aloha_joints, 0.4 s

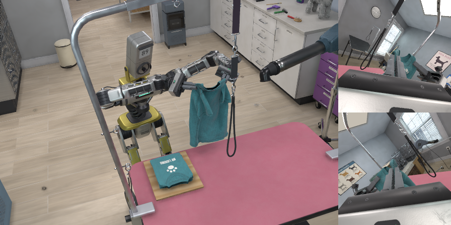R joints 125 14 -93 88 -150 42 115, 558 105 1366, 84 53 13, 52 -72 -45, 4. L joints 142 59 -127 83 19 26 -60, 577 256 1361, 70 -69 18, -70 -62 35, 4. Torso joints 375. Base. Camera 1774 -573 2189, -75 33 -57, 45 89 -8
[2.482, 1.038, -2.209, 1.456, 0.339, 0.453, -1.048, 0.04, 2.175, 0.245, -1.623, 1.529, -2.625, 0.738, 2.015, 0.04, 0.375, 0.000, 0.000, 0.000]

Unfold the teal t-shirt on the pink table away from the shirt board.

[2.482, 1.038, -2.208, 1.456, 0.338, 0.453, -1.048, 0.05, 2.174, 0.246, -1.622, 1.530, -2.627, 0.737, 2.016, 0.00, 0.375, 0.000, 0.000, 0.000]
